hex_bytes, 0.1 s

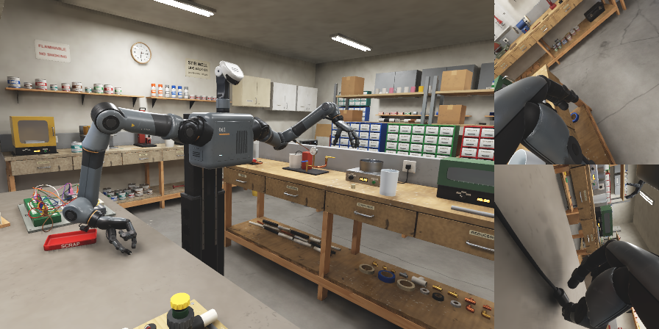R -423 474 963, 54 72 -43, 76 -21 61, 10, tips 17 28 123, 25 65 125, 6 44 75, -13 41 67. L 543 146 1571, 0 100 0, -69 0 73, 96, tips 17 13 122, 29 -106 123, 6 -107 125, -18 -107 121. Base. Camera 503, 0 17 99, 100 -2 0

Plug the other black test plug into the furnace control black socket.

8177FB81B800800800E6D800800800800800800800800800800800800800800800800800800000800800800800800800800800800800800800800800800
